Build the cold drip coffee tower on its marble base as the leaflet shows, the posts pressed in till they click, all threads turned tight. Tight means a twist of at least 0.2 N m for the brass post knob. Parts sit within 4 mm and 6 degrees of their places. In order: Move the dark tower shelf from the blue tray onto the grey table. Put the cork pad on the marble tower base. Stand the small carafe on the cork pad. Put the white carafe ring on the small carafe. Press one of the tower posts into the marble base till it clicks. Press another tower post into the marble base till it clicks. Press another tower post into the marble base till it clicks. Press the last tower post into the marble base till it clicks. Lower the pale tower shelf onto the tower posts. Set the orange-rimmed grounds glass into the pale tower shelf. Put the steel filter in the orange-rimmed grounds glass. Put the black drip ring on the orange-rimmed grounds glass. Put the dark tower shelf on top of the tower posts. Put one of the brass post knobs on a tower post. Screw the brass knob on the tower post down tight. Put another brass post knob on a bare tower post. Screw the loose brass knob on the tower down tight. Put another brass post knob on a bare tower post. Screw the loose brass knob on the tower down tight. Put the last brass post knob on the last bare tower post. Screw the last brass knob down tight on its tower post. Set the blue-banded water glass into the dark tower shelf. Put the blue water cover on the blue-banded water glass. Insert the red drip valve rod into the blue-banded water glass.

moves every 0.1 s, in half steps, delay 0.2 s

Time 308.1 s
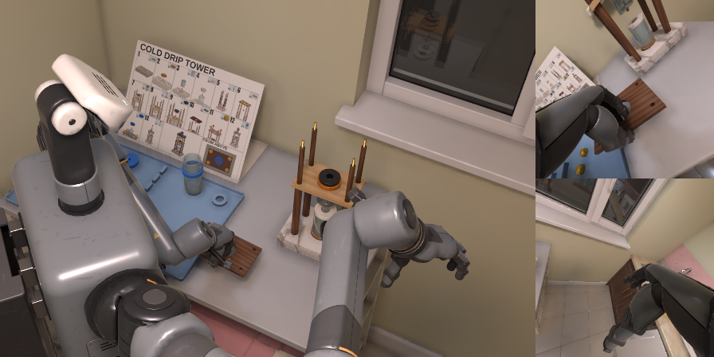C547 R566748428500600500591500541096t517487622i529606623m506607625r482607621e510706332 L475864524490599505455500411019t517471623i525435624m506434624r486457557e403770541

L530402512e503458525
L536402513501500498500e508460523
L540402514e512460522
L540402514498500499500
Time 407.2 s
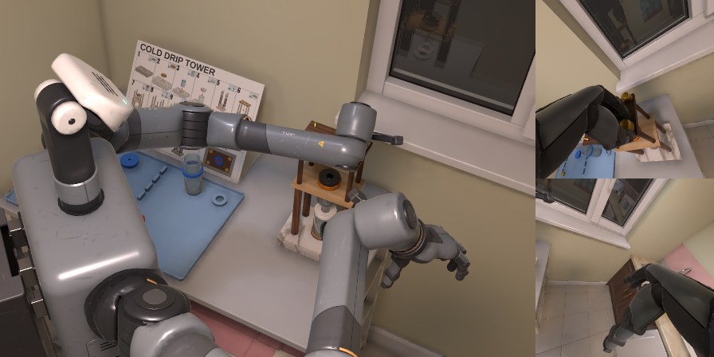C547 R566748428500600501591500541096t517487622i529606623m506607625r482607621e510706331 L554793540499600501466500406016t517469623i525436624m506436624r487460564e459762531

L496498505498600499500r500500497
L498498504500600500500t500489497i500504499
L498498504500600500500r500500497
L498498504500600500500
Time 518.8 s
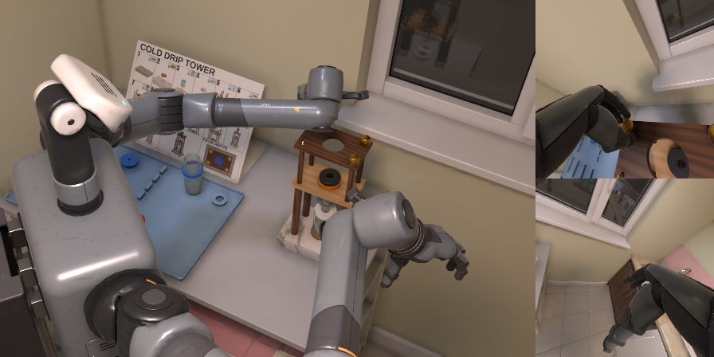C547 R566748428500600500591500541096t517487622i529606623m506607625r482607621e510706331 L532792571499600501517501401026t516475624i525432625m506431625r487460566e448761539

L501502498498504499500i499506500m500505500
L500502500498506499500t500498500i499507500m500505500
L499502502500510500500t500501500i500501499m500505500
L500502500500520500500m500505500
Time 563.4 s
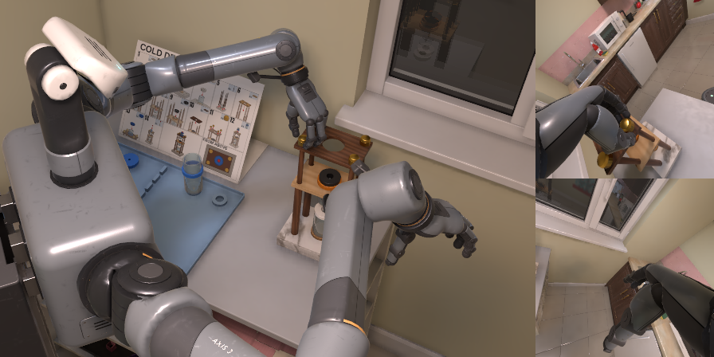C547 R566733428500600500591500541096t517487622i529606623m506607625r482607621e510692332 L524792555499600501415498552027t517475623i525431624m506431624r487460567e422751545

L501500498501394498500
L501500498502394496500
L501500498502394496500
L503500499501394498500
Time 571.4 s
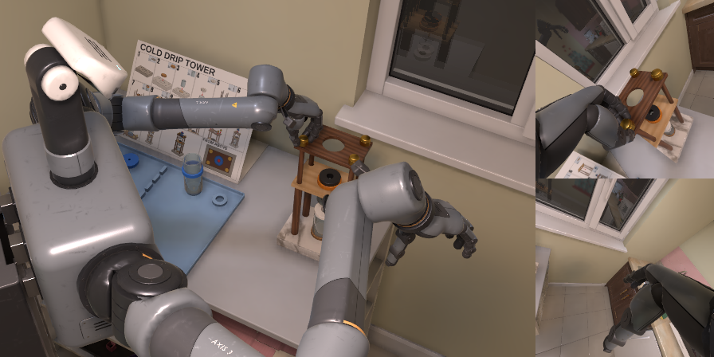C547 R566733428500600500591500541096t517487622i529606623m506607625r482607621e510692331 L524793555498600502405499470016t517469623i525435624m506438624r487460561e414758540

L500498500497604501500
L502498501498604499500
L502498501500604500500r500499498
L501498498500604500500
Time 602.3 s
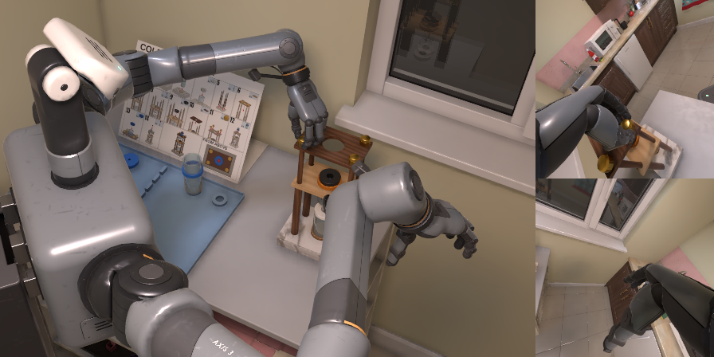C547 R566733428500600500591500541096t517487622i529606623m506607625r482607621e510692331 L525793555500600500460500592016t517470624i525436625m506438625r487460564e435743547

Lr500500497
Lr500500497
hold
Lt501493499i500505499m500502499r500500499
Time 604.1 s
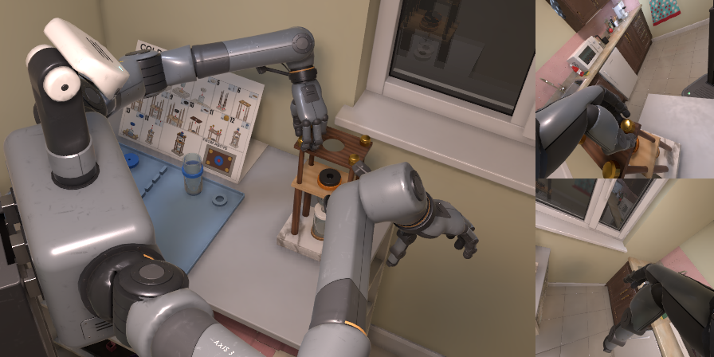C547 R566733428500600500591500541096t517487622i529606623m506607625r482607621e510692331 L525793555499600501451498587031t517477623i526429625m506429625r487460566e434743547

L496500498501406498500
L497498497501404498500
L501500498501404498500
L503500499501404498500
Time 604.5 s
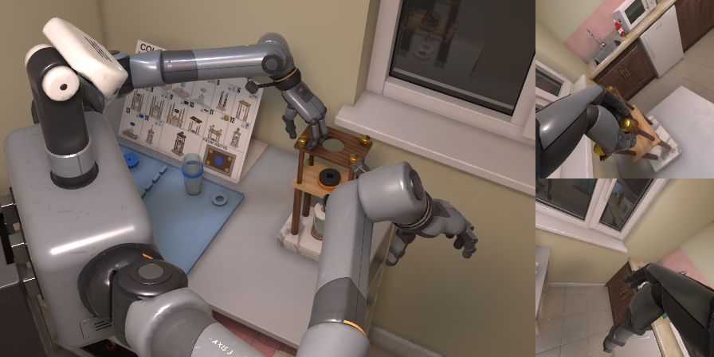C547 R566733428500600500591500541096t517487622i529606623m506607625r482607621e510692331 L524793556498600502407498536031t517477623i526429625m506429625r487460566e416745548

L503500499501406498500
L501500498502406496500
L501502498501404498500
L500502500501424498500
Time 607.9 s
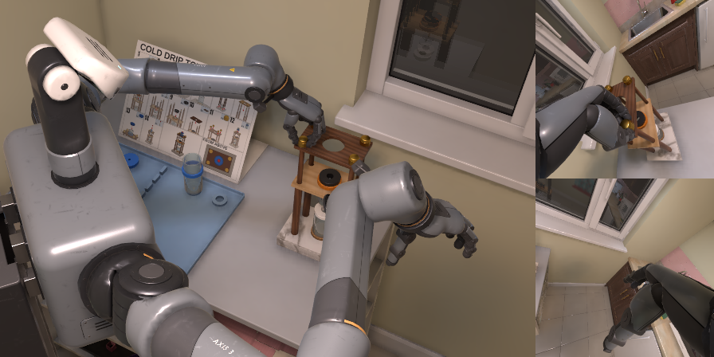C547 R566733429500600500591500541096t517487622i529606623m506607625r482607621e510692331 L525793555500600501401500515014t517469623i525438625m506438624r487458558e413745548

hold
hold
L501498498499512502500
L500498500499526502500
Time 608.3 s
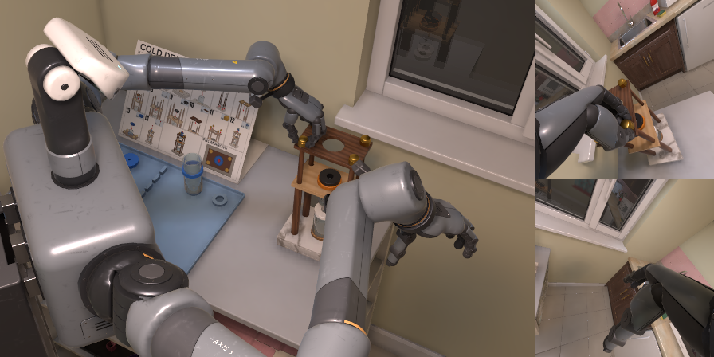C547 R566733428500600500591500541096t517487622i529606623m506607625r482607621e510692331 L525793555500600501402500520014t517469623i525438625m506438624r487458557e413744548

L500498500502538501500
L500498500502550501500
L500498500499554502500
L500498500499556502500
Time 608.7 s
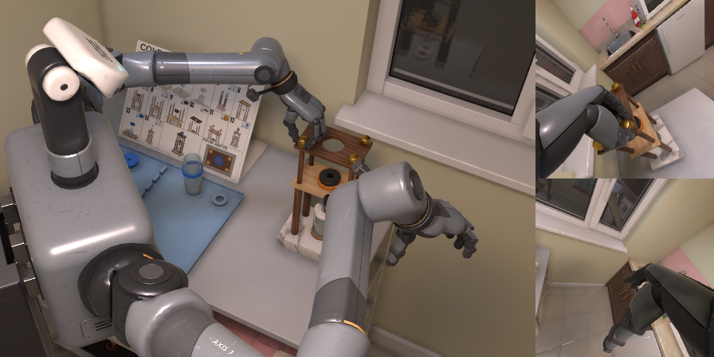C547 R566733428500600500591500541096t517487622i529606623m506607625r482607621e510692331 L525793555500600501411500546014t517469623i525438625m506439624r487458557e418743549

L501498498500556500500
L501498498500552500500t504463482m500519491r500499499
L501498498502532501500
hold
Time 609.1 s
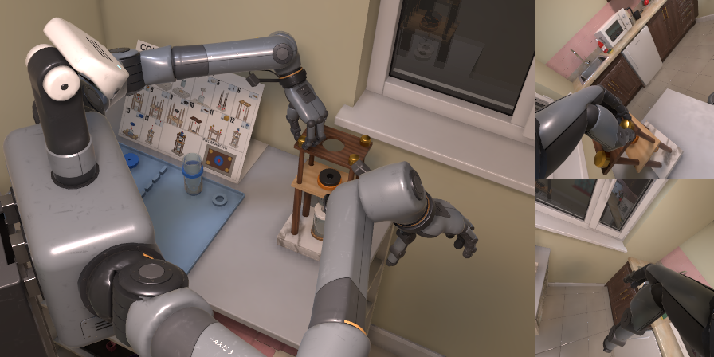C547 R566733428500600500591500541096t517487622i529606623m506607625r482607621e510692331 L525793555500600500437500577014t517469623i525438625m506439624r486458557e429743548

hold
L498498499500512500500
L497498501500526500500
L499498502502538501500
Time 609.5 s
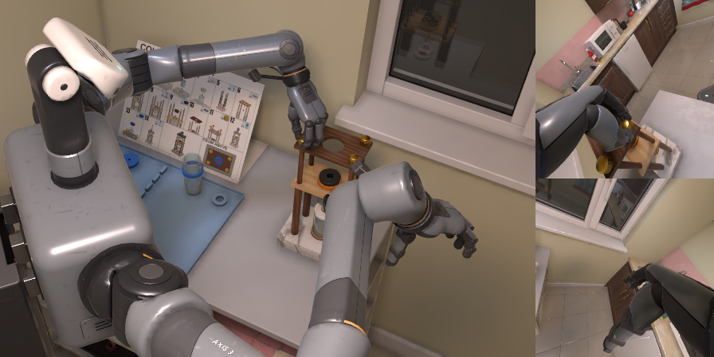C547 R566733428500600500591500541096t517487622i529606623m506607625r482607621e510692331 L524793555500600500443500582014t516469623i525439625m506438625r486457556e431743548

L500498500502548501500
L500498500501554503500
L500498500501556503500
L500498500502556501500
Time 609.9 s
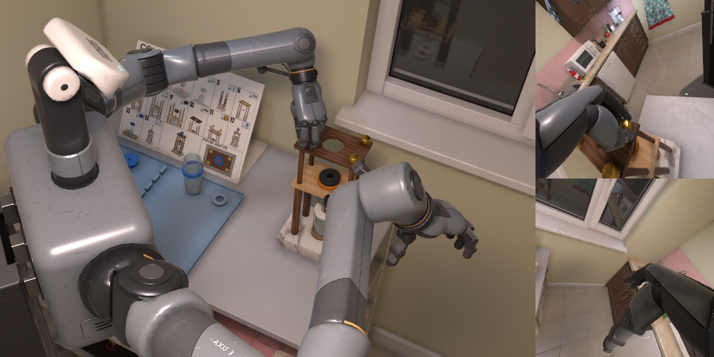C547 R566733428500600500591500541096t517487622i529606623m506607625r482607621e510692331 L524793555500600500474500597014t516469623i525439625m506438625r486457556e442741545

L500498500502550501500
L498498499502530501500
hold
L498498499500502500500t507463482
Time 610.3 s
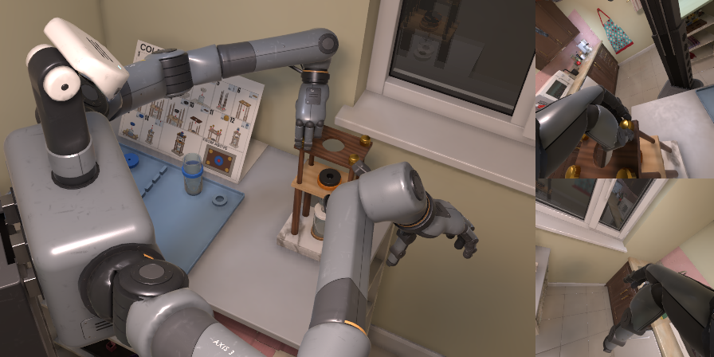C547 R566733428500600500591500541096t517487622i529606623m506607625r482607621e510692331 L524793555500600500509500600014t516469623i525439625m506438625r486457556e453737541

hold
hold
L499498497502500501500t505471488i499515494m500515493
Lt501490497i500505498m500505498
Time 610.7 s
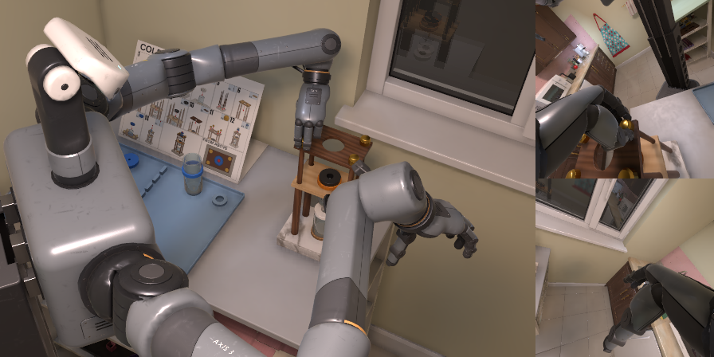C547 R566733428500600500591500541096t517487622i529606623m506607625r482607621e510692331 L524793555500600500510500600014t516469623i525439625m506438625r486457556e453737541

L498498499t500501500i500499500m500499500
Lt500501500i500499500
Lt500501500i500498500m500498500
Lt500501500i500498500m500498500
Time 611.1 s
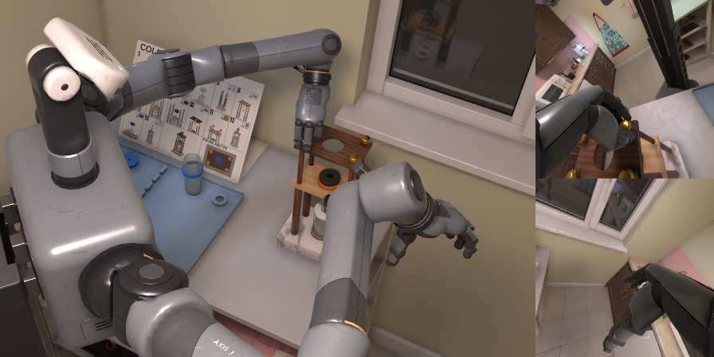C547 R566733428500600500591500541096t517487622i529606623m506607625r482607621e510692331 L524793555499600500510500600019t516472623i525437625m506437625r486457556e453737541

Lt500504500i501494500m500495500r500501502
Lt501506500i501493500m500492500r500501505
Lt501505500m500494500r500501505
Lt501502500i500498500m500497500r500501505
L500500500500498500500r500501505
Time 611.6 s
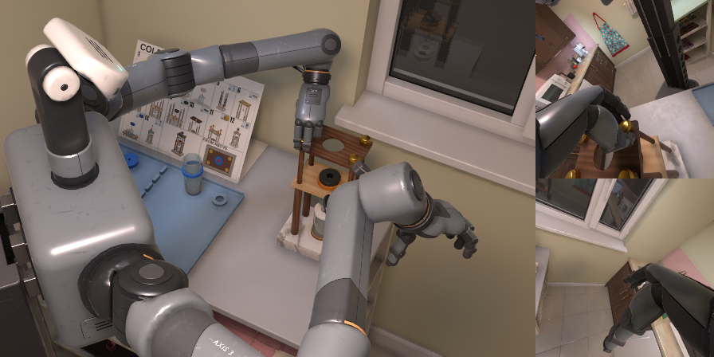C547 R566733428500600500591500541096t517487622i529606623m506607625r482607621e510692331 L524793555499600500510500600029t516477623i526431625m506430625r487458559e453737541

L502498501503486499500m500501500r500501504
L502496501503470499500r500501504
L497496501501442498500e437512528
L497498501501418498500
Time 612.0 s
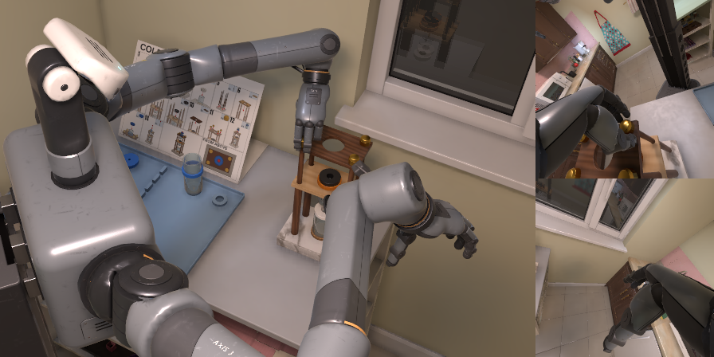C547 R566733428500600500591500541096t517487622i529606623m506607625r482607621e510692331 L525793555500600502498498600031t517478623i526430625m506429625r487459565e449738543

L495500502501408498500
L496500500499404497500
L498498499499404497500
L499498497499404497500
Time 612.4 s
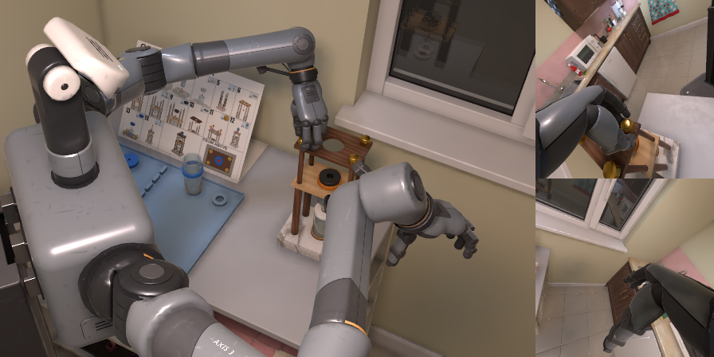C547 R566733428500600500591500541096t517487622i529606623m506607625r482607621e510692331 L524793556499600502437498578031t517478623i526430625m506430625r487460567e429742548

L502500496499404497500
L502500496499404497500
L501500498501406498500
L500500500502406496500
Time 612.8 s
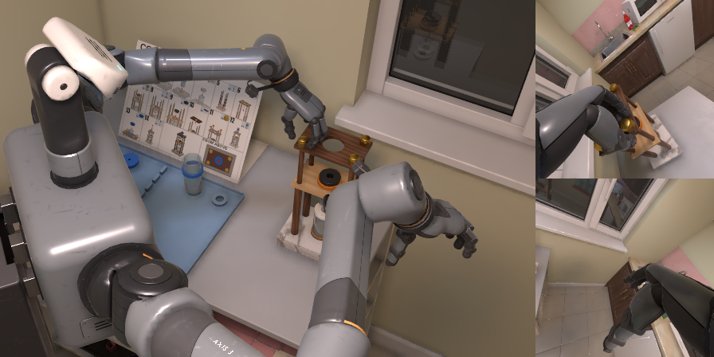C547 R566733428500600500591500541096t517487622i529606623m506607625r482607621e510692331 L524793555498600501403498526031t517478623i526430625m506430625r487460567e413743549

L500500500502404496500e501554472
L501500498501410498500
L503502499503444499500
L503508499
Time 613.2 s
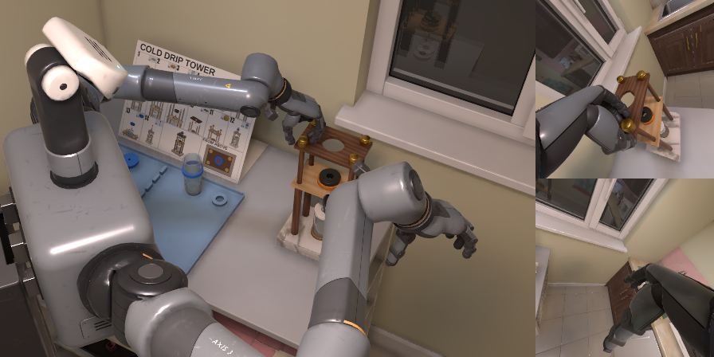C547 R566733428500600500591500541096t517487622i529606623m506607625r482607621e510692331 L524793555500600501410500457031t517478623i526430625m506430625r487460567e413752544

hold
L499502502500500500500
hold
Li500499500
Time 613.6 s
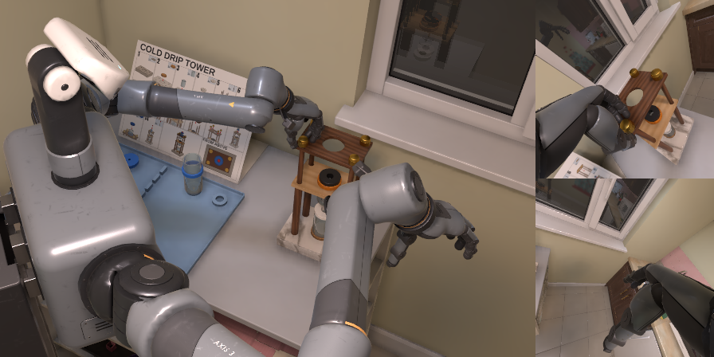C547 R566733428500600500591500541096t517487622i529606623m506607625r482607621e510692331 L524793555500600502418501443031t517478623i526430625m506430625r487460567e414754543

Lt500497500i500503500m500503500
L500498500t500495500i500505500m500506500
L500498500497502501500
L500498500t500496500i500505500m500506500
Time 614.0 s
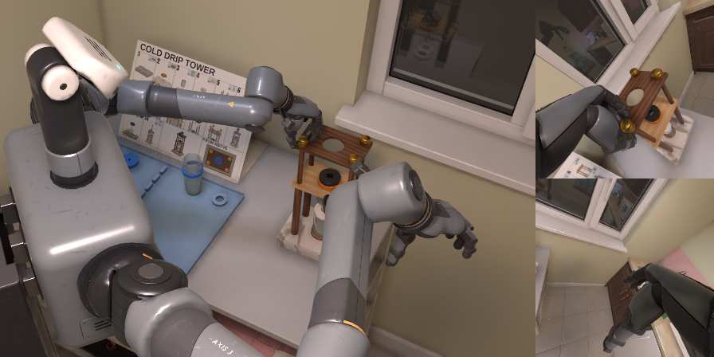C547 R566733428500600500591500541096t517487622i529606623m506607625r482607621e510692331 L524793555500600502418501443029t517476623i526431625m506431625r487460567e414754543

Lt500496500i500505500m500506500
L500498500500502500500i500501500m500506500
Lt500495499i500504499m500504498
L501500498500506500500t502479493i499511496m500510495r500500497
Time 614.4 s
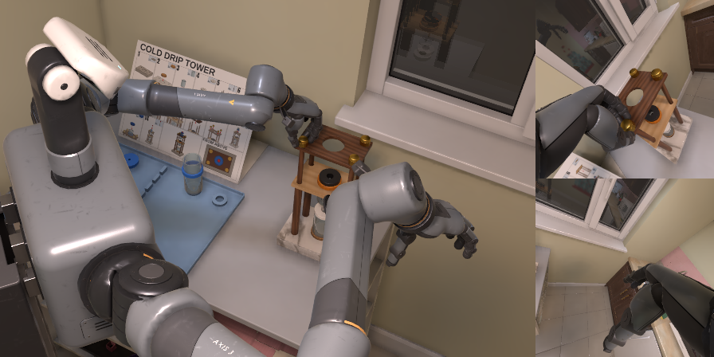C547 R566733428500600500591500541096t517487622i529606623m506607625r482607621e510692331 L525793555499600500417500444018t517472624i525435625m506438626r487460567e414754543

L501500498500510500500t503471489i499515495m500513493
L498498499500524500500r500500497
L498498499500538500500i499515495m500513494r500500497
L501498498500544500500r500500497
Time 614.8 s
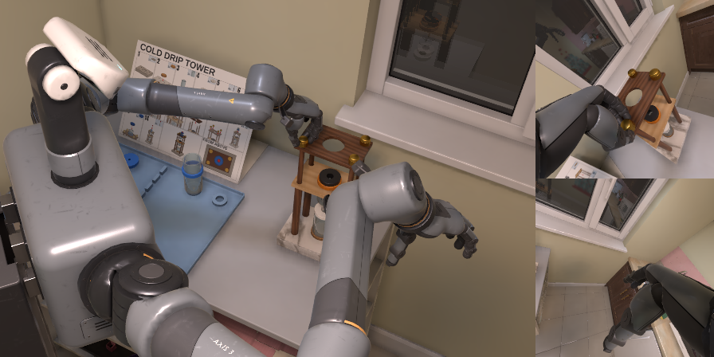C547 R566733428500600500591500541096t517487622i529606623m506607625r482607621e510692331 L524793555499600500414499450015t517470623i525437624m506439624r487460564e413752544

L501498498500546500500i499516495r500500497
L499498497500546500500r500500497
L499498497498544499500
L499498497498544499500r500499497
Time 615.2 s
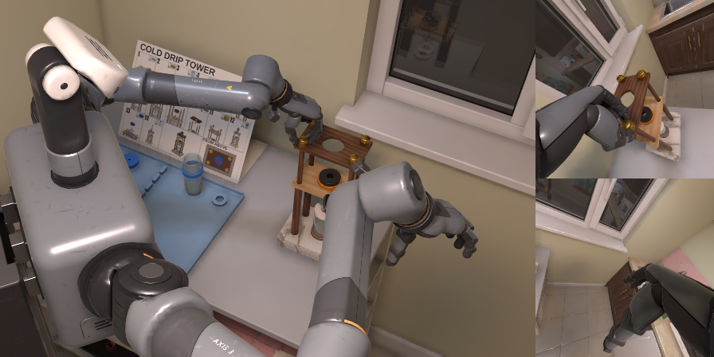C547 R566733429500600500591500541096t517487622i529606623m506607625r482607621e510692331 L524793555499600501401499485015t517469623i525436625m506439625r487460560e411747547

L499498497500542500500t504470487i499518493m500515492
L498498495500526500500t504467485i498521492m500516492
L498498495500510500500t504463482i498523491m500517491r500499499
Li498522491
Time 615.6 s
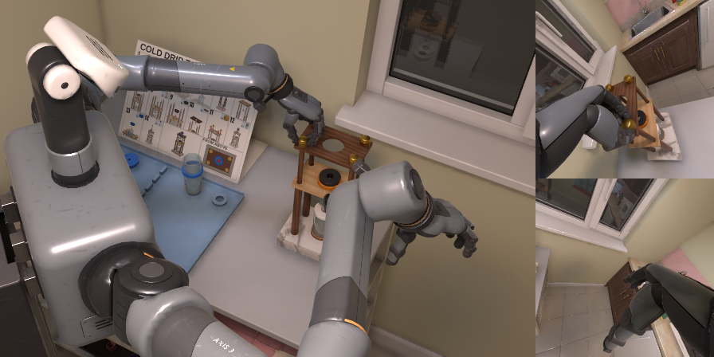C547 R566733429500600500591500541096t517487622i529606623m506607625r482607621e510692331 L525793556500600501401500512013t518469623i525436625m506441624r487459558e412743549

Lr500499499
L499498493499502502500r500499499
L500498496499512502500
L501498498501524503500
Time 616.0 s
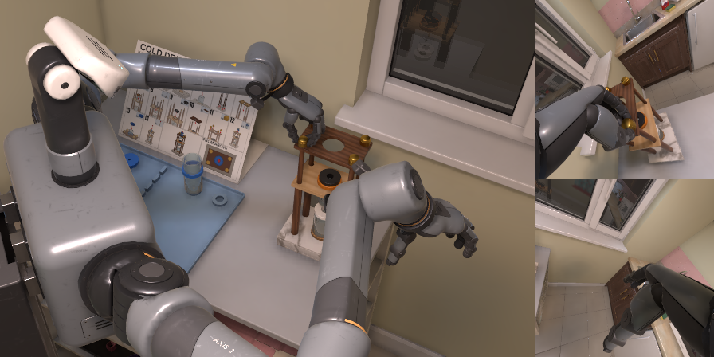C547 R566733429500600500591500541096t517487622i529606623m506607625r482607621e510692331 L525793556500600501401500513013t518469623i525436625m506441624r486458557e412743549

L501498498501534503500
L499498497499542502500
L499498497499544502500i498523491m500513493
L499498497502546501500
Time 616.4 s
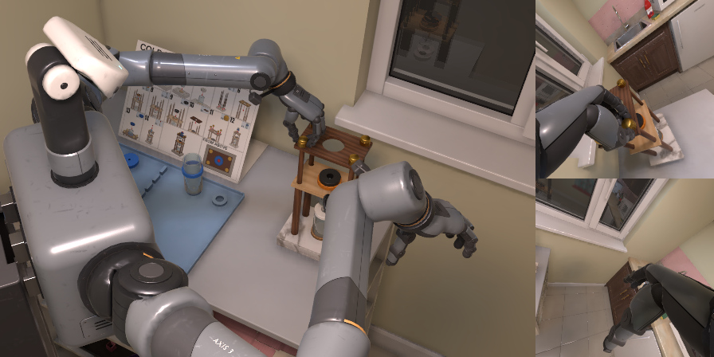C547 R566733428500600500591500541096t517487622i529606623m506607625r482607621e510692331 L525793556500600501405500532012t518469623i525436625m506443623r486457556e416742549

L497498497502546501500
L495498496501542503500
L496498494501528503500
Lt500464482i498524490m500509495
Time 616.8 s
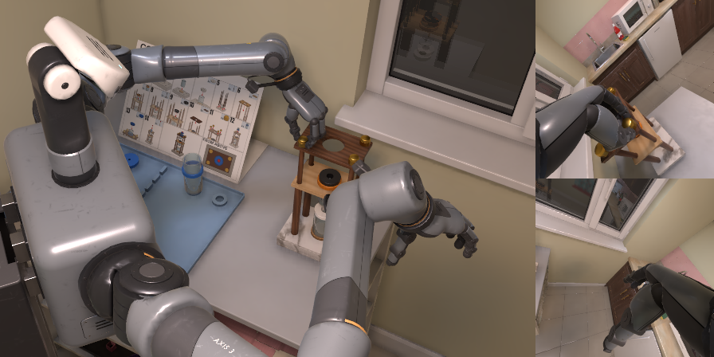C547 R566733428500600500591500541096t517487622i529606623m506607625r482607621e510692331 L525793556500600500421500561011t520468623i525436625m506445623r486457556e423742549

L495498496
hold
L497498497500500500500
hold
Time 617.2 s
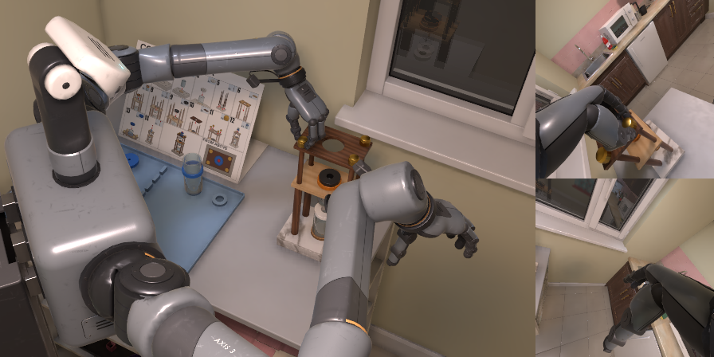C547 R566733429500600500591500541096t517487622i529606623m506607625r482607621e510692331 L525793556500600500426500567011t520468623i525436625m506446623r486457556e425742549

hold
hold
Lt500469486i498521492m500506497
Lt500486496i499509498m500503499
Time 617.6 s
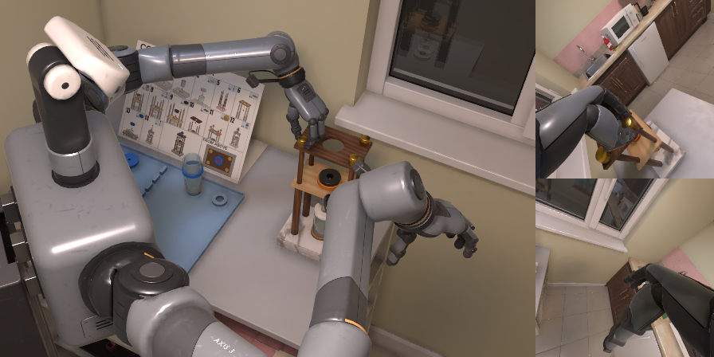C547 R566733429500600500591500541096t517487622i529606623m506607625r482607621e510692331 L525793556501600499425501566011t518468623i525435625m506446623r486457556e424742549

Lt501500500i500499500m500499500
Lt501501500i500499500
Lt500501500i500498500m500498500
Lt500502500i500498500m500498500
Lt500504500i500496500m500494500r500500501
Lt499510500i501490500m500483501r500501505
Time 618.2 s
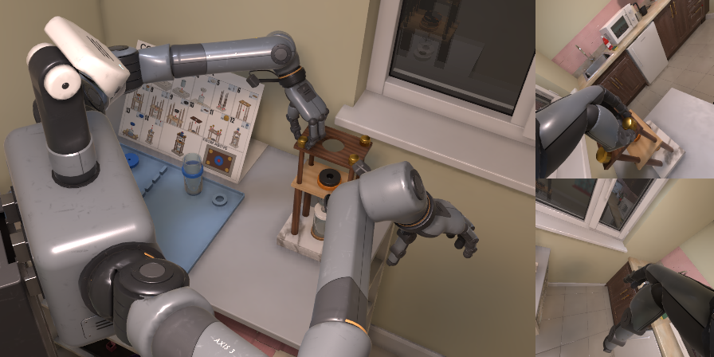C547 R566733429500600500591500541096t517487622i529606623m506607625r482607621e510692331 L525793556501600500426501567016t518471623i525433625m506444623r486457556e425742549

Lt499513500i501485499m500474500
Lt499516500i502484499m500472499r500501505
Lt500517500i501485499m500480500r500501505
Lt500512500i501492500m500491501r500501505
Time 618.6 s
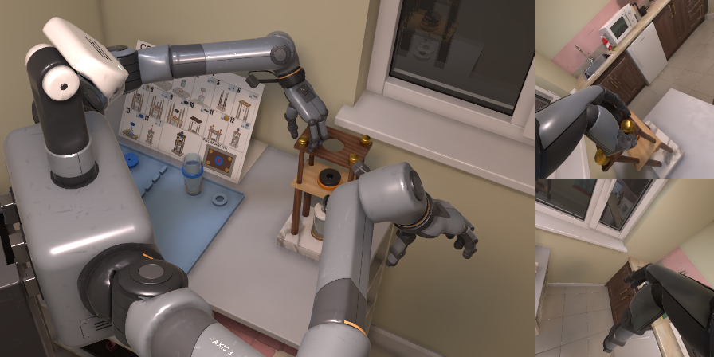C547 R566733428500600501591500541096t517487622i529606623m506607625r482607621e510692331 L525793555500600500426500567053t517486623i527416624m506416623r487458562e425742549

Li500497500r500501504
Lm500501501
hold
L498492499
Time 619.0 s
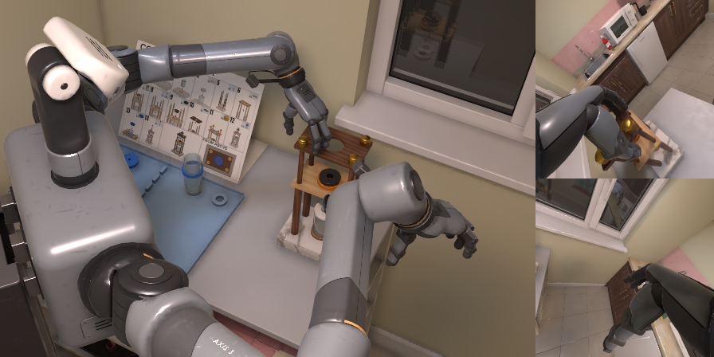C547 R566733428500600500591500541096t517487622i529606623m506607625r482607621e510692331 L525793556500600500426500567068t517495623i527411624m506410624r487460566e425742549

L498486499502502501500
L492474503501500503500
L486460507
L474448517500494500500
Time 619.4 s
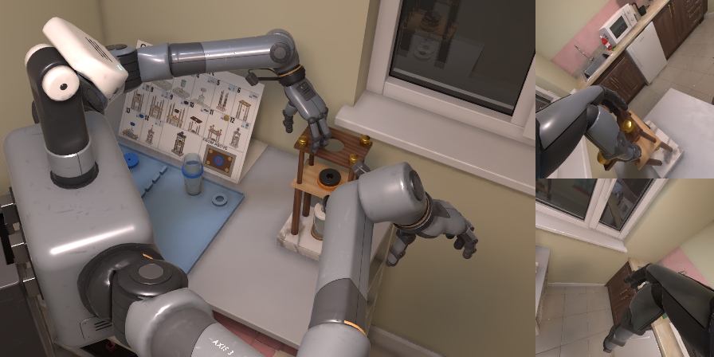C547 R566733428500600500591500541096t517487622i529606623m506607625r482607621e510692331 L524790556499600501426499567068t517496623i527411624m506411625r487460566e424741549

L460440525500488500500
L443442533500484500500
L432452539500482500500
L429476542500482500500
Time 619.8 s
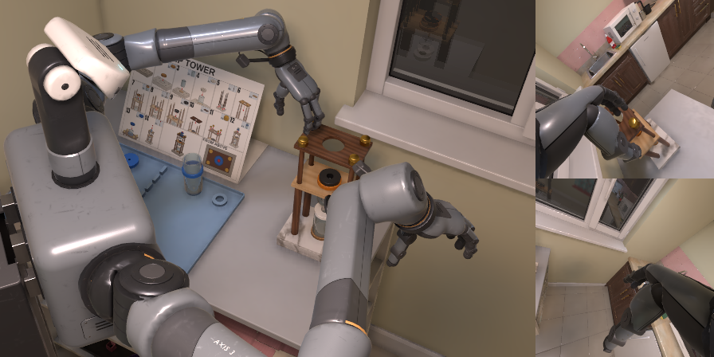C547 R566733428500600500591500541096t517487622i529606623m506607625r482607621e510692331 L514776562500600501420499559068t517496623i527411624m506411625r487460566e414734552

L431502543499482502500e432466498
L433532542497480501500
L436554541500480500500
L437568539500480500500
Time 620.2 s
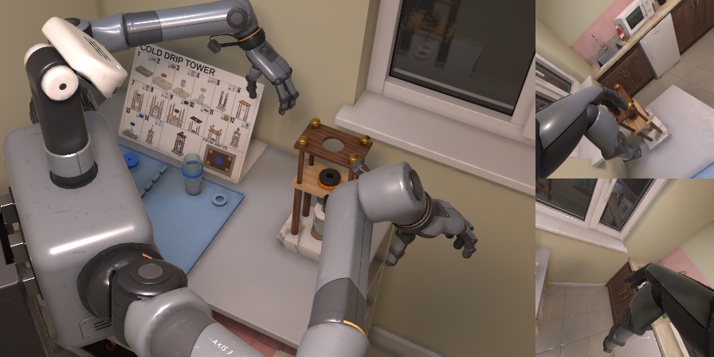C547 R566733428500600500591500541096t517487622i529606623m506607625r482607621e510692331 L499779571500600501412499547068t517496623i527411624m506411625r487460566e399728552

L435572538500480500500
L434572540500480500500
L434572540499482502500
L437574539501482503500e471510486
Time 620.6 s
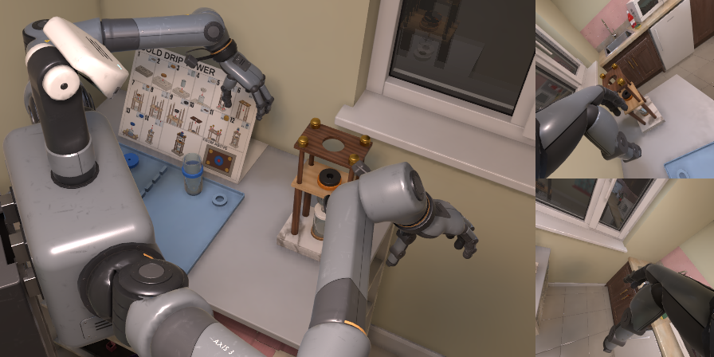C547 R566733428500600500591500541096t517487622i529606623m506607625r482607621e510692331 L484794580500600501406500533068t517496623i527411624m506411625r487460566e388729548

L437574539502480501500e475512488
L437574539500480500500e476520484
L437574537500480500500
L437576537502480501500
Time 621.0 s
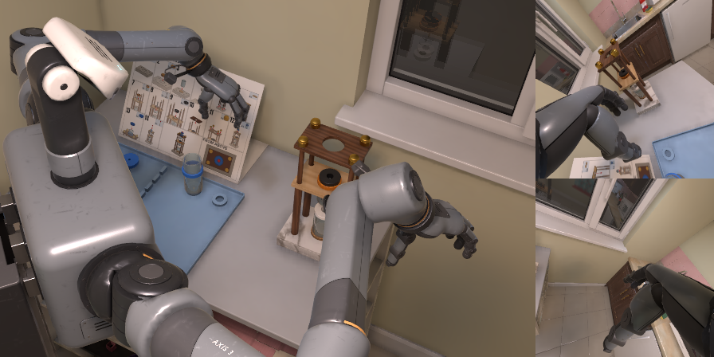C547 R566733428500600500591500541096t517487622i529606623m506607625r482607621e510692331 L472809587499600500402499521068t517496623i527411624m506411625r487460566e382732545

L439576538502482501500
L445570534500482500500
L452560528500484500500
L466544519502490501500
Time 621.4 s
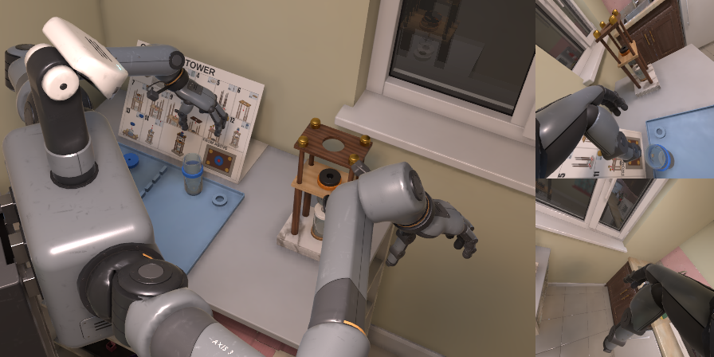C547 R566733428500600500591500541096t517487622i529606623m506607625r482607621e510692331 L459825595499600500400499507068t517496623i527411624m506411625r487460566e380740541

L480528511502494501500
L491512507500496500500
hold
L500500500
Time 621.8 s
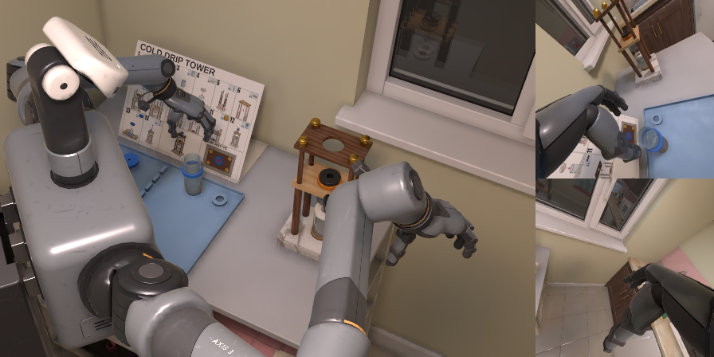C547 R566733428500600500591500541096t517487622i529606623m506607625r482607621e510692331 L453832599499600500400499501068t517496623i527411624m506411625r487460566e381744540

hold
hold
R500508500e500508500 L500506500e498500504
R500522500e500524500 L500522500e498516504
R500538500e500540500 L500538500e500536500
